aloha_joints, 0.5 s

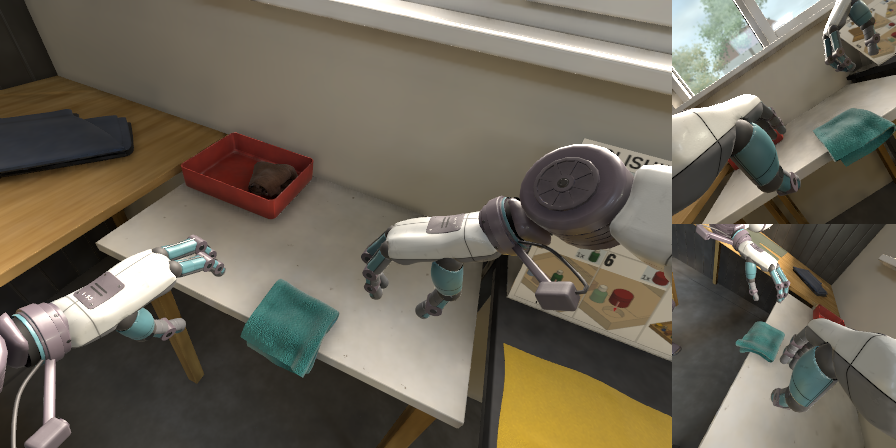R joints 108 55 -109 103 115 -43 -54, 640 -175 131, 0 0 -100, 8 100 0, 50, tips 21 23 153, 29 93 155, 6 93 155. L joints 91 48 -129 133 -33 -85 115, 528 114 77, 57 -8 -82, -81 11 -57, 80, tips 21 -8 153, 30 -108 154, 6 -108 155. Torso joints 494. Base. Camera 335 -158 514, 70 23 -68, 40 -91 11
[1.597, 0.846, -2.252, 2.318, -0.578, -1.487, 2.011, 0.67, 0.021, -0.008, 0.153, 0.030, -0.108, 0.154, 0.006, -0.108, 0.155, 1.890, 0.951, -1.907, 1.791, 2.002, -0.746, -0.947, 0.42, 0.021, 0.023, 0.153, 0.029, 0.093, 0.155, 0.006, 0.093, 0.155, 0.494, 0.000, 0.000, 0.000]

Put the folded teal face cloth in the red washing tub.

[1.393, 0.686, -2.172, 2.201, -0.773, -1.692, 1.979, 0.67, 0.021, -0.008, 0.153, 0.030, -0.108, 0.154, 0.006, -0.108, 0.155, 1.888, 0.952, -1.906, 1.789, 2.004, -0.746, -0.949, 0.42, 0.022, 0.023, 0.153, 0.029, 0.094, 0.155, 0.006, 0.093, 0.155, 0.494, 0.000, 0.000, 0.000]
